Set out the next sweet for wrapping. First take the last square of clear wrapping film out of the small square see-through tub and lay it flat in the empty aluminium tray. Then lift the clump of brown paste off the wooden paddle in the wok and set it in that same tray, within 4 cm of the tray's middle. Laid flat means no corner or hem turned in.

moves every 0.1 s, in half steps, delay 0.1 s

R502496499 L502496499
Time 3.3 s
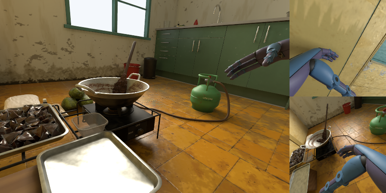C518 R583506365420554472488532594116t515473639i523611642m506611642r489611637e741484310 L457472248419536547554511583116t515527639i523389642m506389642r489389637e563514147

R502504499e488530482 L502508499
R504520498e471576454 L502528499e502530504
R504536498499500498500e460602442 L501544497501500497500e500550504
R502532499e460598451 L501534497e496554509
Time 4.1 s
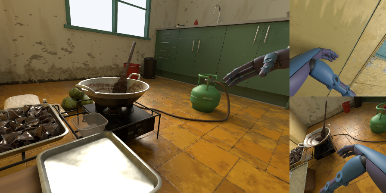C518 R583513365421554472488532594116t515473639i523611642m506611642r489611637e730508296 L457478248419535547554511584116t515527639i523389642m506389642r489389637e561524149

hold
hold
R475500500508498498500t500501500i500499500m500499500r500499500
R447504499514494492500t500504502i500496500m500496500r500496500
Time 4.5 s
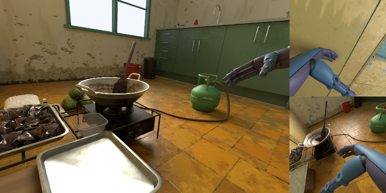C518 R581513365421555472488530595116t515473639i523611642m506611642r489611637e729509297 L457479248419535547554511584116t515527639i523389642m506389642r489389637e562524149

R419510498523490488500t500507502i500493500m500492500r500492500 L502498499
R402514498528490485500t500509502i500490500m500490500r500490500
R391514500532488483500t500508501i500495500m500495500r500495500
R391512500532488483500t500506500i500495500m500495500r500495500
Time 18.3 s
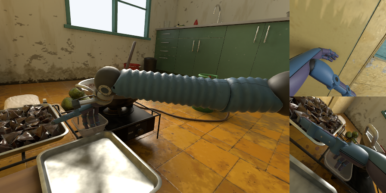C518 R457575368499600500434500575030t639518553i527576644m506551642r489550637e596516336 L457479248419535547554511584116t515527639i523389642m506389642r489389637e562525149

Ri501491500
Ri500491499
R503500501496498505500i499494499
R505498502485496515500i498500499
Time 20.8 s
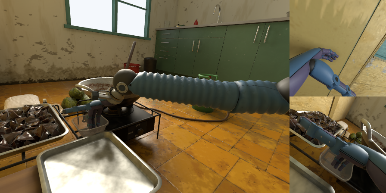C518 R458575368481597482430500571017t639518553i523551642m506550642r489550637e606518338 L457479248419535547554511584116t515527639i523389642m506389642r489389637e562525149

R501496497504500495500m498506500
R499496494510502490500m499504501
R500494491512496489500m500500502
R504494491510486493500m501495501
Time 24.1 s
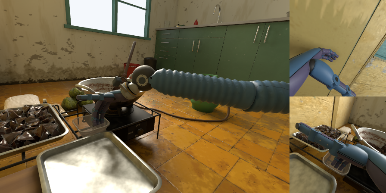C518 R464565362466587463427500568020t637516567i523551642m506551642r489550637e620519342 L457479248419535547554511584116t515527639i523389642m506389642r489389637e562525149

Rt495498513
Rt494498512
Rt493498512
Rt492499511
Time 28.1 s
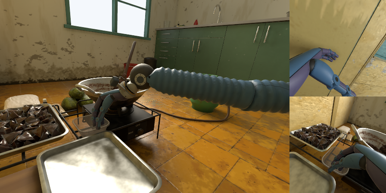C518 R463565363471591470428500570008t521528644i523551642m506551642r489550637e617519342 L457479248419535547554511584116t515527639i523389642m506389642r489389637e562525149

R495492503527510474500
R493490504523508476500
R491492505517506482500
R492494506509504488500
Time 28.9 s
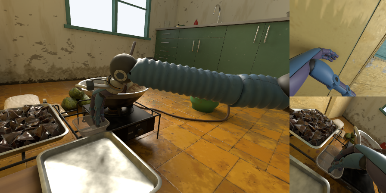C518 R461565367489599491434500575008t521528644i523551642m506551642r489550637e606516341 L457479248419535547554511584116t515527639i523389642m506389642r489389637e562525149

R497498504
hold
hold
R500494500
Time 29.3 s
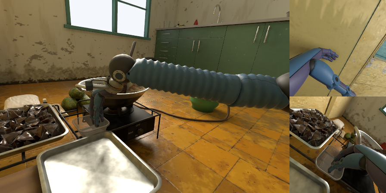C518 R461565368489599491434500575008t521528644i523551642m506551642r489550637e606516341 L457479248419535547554511584116t515527639i523389642m506389642r489389637e562525149

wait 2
R498496501506500503500
R493500504515500508500
R489502506523502513500
R486502508529504516500
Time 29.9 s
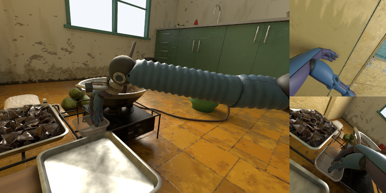C518 R459566369486599498434492575008t521528644i523551642m506551642r489550637e607518339 L457479248419535547554511584116t515527639i523389642m506389642r489389637e562525149

R484504509533502519500
R483506507533502519500e503518476
R485506506532502517500
R486506508532502517500
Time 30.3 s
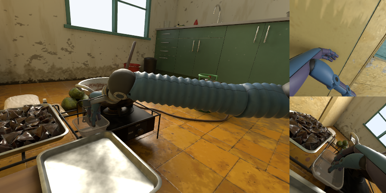C518 R455567372474594520439467572008t521528644i523550642m506551642r489550637e608521335 L457479248419536547554511584116t515527639i523389642m506389642r489389637e562525149

R485508510533504519500
R484508509530502518500
R483506511523502513500
R483506514514502509500
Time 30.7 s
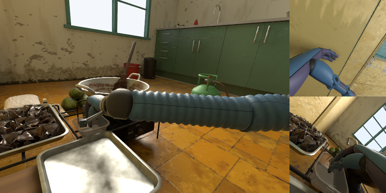C518 R451569375463584540445445563007t521528644i523550642m506551642r489550637e607525328 L457479248419536547554511584116t515527639i523389642m506389642r489389637e562525149

R483506516507500505500
R488506516
R491500512
R493496508
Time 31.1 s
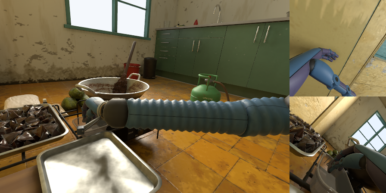C518 R448571379461581544447441561007t521528644i523550642m506551642r489550637e603524327 L457479248419535547554511584116t515527639i523389642m506389642r489389637e562525149

R495494507
R495496507
R495496507
R494494506
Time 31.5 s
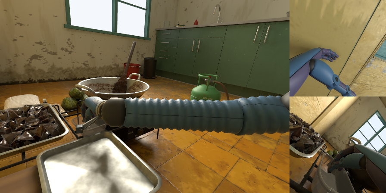C518 R447571380461581544447441561007t521528644i523550642m506551642r489550637e601523327 L457479248419535547554511584116t515527639i523389642m506389642r489389637e562525149

R496494505
R497494504
hold
hold
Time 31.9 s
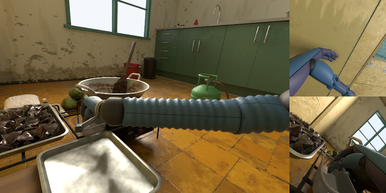C518 R446571381461581544447441561007t521528644i523550642m506551642r489550637e601523327 L457479248419535547554511584116t515527639i523389642m506389642r489389637e562525149

R504488495493498499500
R509480491486496499500
R511472487481492499500
R512470484477490499500
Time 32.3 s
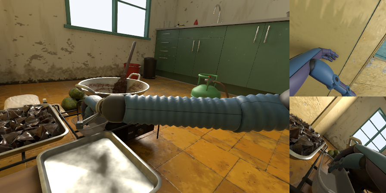C518 R447569380461584538445446563007t521528644i523550642m506551642r489550637e604522330 L457479248419535547554511583116t515527639i523389642m506389642r489389637e562525149

R513474486477492499500
R509478488481494499500
R505484493
hold
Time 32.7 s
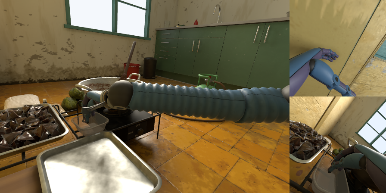C518 R449565376460589523441456568007t521528644i523550642m506551642r489550637e607521335 L457479248419535547554511584116t515527639i523389642m506389642r489389637e562525149

hold
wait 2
Rt511492500
hold
Rt511493500
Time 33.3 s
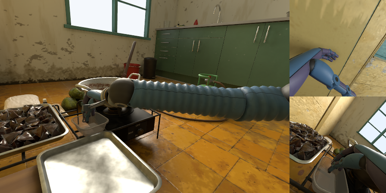C518 R449565376460589523441456568011t527524645i523550642m506551642r489550637e607521335 L457479248419535547554511584116t515527639i523389642m506389642r489389637e562525149

Rt511497499
Rt511499498
Rt511499498
Rt511500498
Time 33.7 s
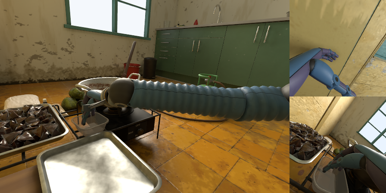C518 R449565376460589523441456568016t541520643i523550642m506551642r489550637e607521335 L457479248419535547554511584116t515527639i523389642m506389642r489389637e562525149

Rt511500497
Rt511500497
Rt511500497
Rt511500496
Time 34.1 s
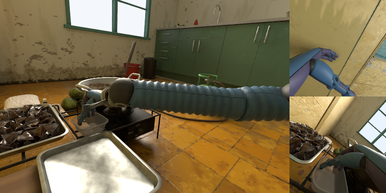C518 R449565376460589523441456568016t555520640i523550642m506551642r489550637e607521335 L457479248419535547554511584116t515527639i523389642m506389642r489389637e562525149

Rt511501496
Rt511501496
Rt511501495
Rt510501495
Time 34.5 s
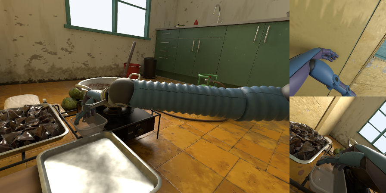C518 R449565376460589523441456568015t570521635i523550642m506551642r489550637e607521335 L457479248419535547554511584116t515527639i523389642m506389642r489389637e562525149

R502492499t510502494
R501490497t510502494
R499492498499500498500t510502494e492494506
R496496497497500495500t510501494
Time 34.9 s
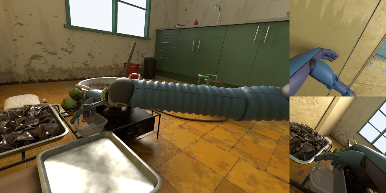C518 R449565376460589523441456568012t583524628i523550642m506551642r489550637e607520336 L457479248419535547554511584116t515527639i523389642m506389642r489389637e562525149

R497504499499500494500t509501493
R496510497499500494500t509502493
R496520497497500495500t509503493
R497524499496500493500t509502493
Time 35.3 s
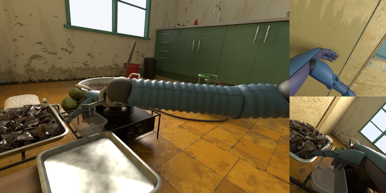C518 R448567376464591521439460568009t595526619i523550642m506551642r489550637e604519336 L457479248419535547554511584116t515527639i523389642m506389642r489389637e562525149

R497526499495500491500t508503492
R497524499496500493500t508503492
R497518499498500496500t507503492
R500512500499500498500t507503492
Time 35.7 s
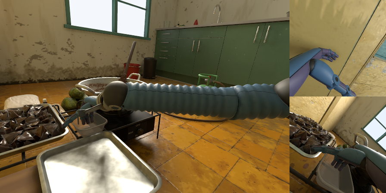C518 R448574375469593519437465569005t606530609i523550642m506551642r489550637e602519335 L457479248419535547554511584116t515527639i523389642m506389642r489389637e562525149

R500506500t507503491
R502502499t507504491
R502500499t506503491
hold
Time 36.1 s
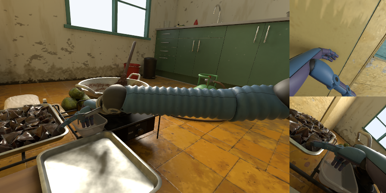C518 R448576375469593518437465569000t615535599i523550642m506551642r489550637e601519334 L457479248419535547554511584116t515527639i523389642m506389642r489389637e562525149

Rt502501497
hold
hold
R504496495496498497500m500499501
R510494493492496493500
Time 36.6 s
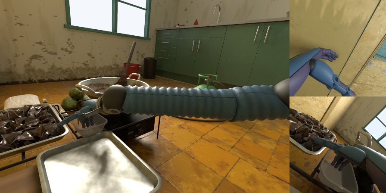C518 R448576375469593518437466569000t617537594i523550642m506551642r489550637e601519335 L457479248419535547554511584116t515527639i523389642m506389642r489389637e562525149

R512494489487494489500m501498501
R516494487483494486500m500496499
R517496486483494486500
R517496486483492486500m499496498
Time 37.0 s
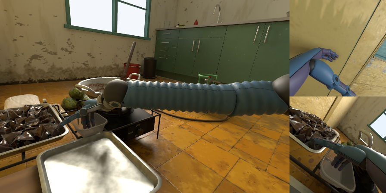C518 R451575372476597508432478570000t618537594i523550642m506550642r489550637e602516339 L457479248419535547554511584116t515527639i523389642m506389642r489389637e562525149

R517494486483492484500m499499498
R517494486483490486500m500502499
R514494492485480492500m500505501e503476530
R512492498486470496500i501500500e507470539
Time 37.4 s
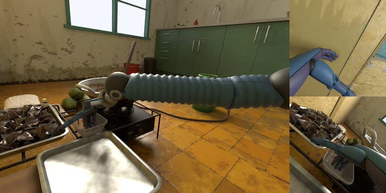C518 R455576369486599496425492566000t618537594i523551642m506549640r489550637e603512345 L457479248419536547554511584116t515527639i523389642m506389642r489389637e562525149

R512492501488466499500m500502502e506470537
R509494500487466500500m501500503e504472532
R510494501487470500500m501498502e499474528
R509496500489472501500m501497502
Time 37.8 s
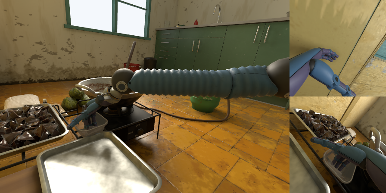C518 R457575368490598484412498547000t618537594i524550642m506551642r489550637e605506353 L457479248419535547554511584116t515527639i523389642m506389642r489389637e562525149

R507496501492478502500i499500500m500499501
R503496501494486501500m499501501
R503496501m499504500
R502496499498498501500m498507500
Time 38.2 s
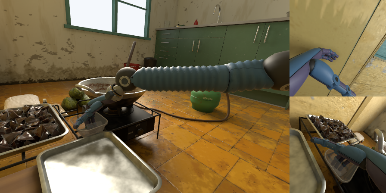C518 R458575368492597478406500534000t618537594i523551642m506548642r489550637e605503355 L457479248419536547554511584116t515527639i523389642m506389642r489389637e562525149

Rm499507499
R500494500m499507500
Rm501503501
Rm502498502
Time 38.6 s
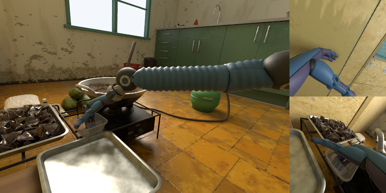C518 R458575368491597477406500534001t618537594i523551642m505555641r489550637e605503355 L457479248419535547554511584116t515527639i523389642m506389642r489389637e562525149

Rm502494501
Rm502493501
Rm501493500
Rm500494499
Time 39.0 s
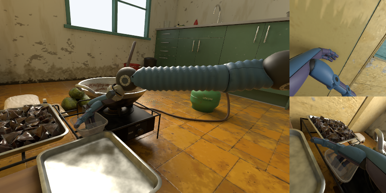C518 R458575368491597477406500534000t618537594i523551642m507549643r489550637e605503355 L457479248419535547554511584116t515527639i523389642m506389642r489389637e562525149

Rm498498499
Rm498503499
Rm499507500
hold
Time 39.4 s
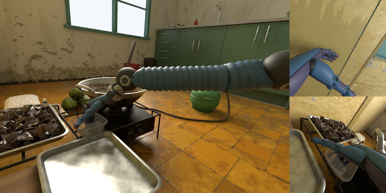C518 R458575368491597477406500534000t618537594i523551642m506547641r489550637e605503355 L457479248419535547554511584116t515527639i523389642m506389642r489389637e562525149

Rm500503501
Rm500500501
Rm500499500
Rm501499500
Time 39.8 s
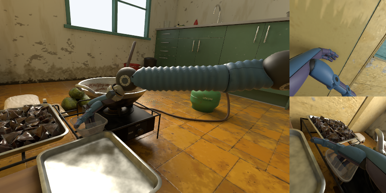C518 R458575368491597477406500534000t618537594i523551642m506551642r489550637e605503355 L457479248419535547554511584116t515527639i523389642m506389642r489389637e562525149

Rm501498500
hold
hold
Rm499501500
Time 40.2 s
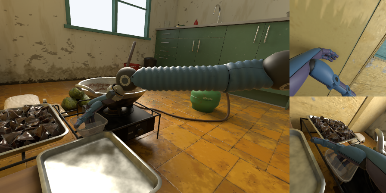C518 R458575368491597477406500534000t618537594i523551642m507549642r489550637e605503355 L457479248419535547554511584116t515527639i523389642m506389642r489389637e562525149

Rm499502500
R502496499m498504500
R504494498498498501500m499504500
R505492497496500502500m500504501
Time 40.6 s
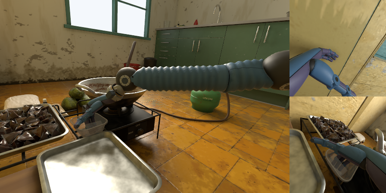C518 R458575368491597477406500534000t618537594i523551642m505551642r489550637e606503355 L457479248419535547554511584116t515527639i523389642m506389642r489389637e562525149

R507488496494502501500m501502501
R511484494492508502500m501498500
R512478493489512506500
R513478491488518507500m500497500
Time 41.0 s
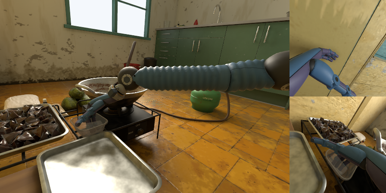C518 R460573367489595473407500537000t618537594i523551642m506553642r489550637e609504356 L457479248419535547554511584116t515527639i523389642m506389642r489389637e562525149

R513476491488524507500
R514476488488528507500m500499500
R515476490489530506500
R513478491489526506500
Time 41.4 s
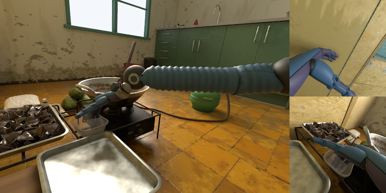C518 R462569364479592467415500553000t618537594i523551642m506551642r489550637e616509354 L457479248419535547554511584116t515527639i523389642m506389642r489389637e562525149

R511478494490518507500
R509482495494508506500
R507486496496502505500
hold
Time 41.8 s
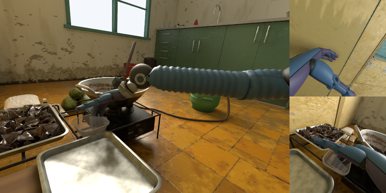C518 R464565363471589464422500562000t618537594i523551642m506551642r489550637e620511352 L457479248419535547554511583116t515527639i523389642m506389642r489389637e562525149

hold
hold
hold
Rt493497509
hold
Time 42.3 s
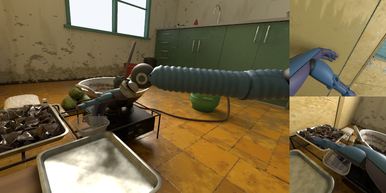C518 R464565363471588463422500562000t616536596i523551642m506551642r489550637e621511352 L457479248419535547554511584116t515527639i523389642m506389642r489389637e562525149

Rt493497509
Rt493496508
Rt493496508
Rt493496508
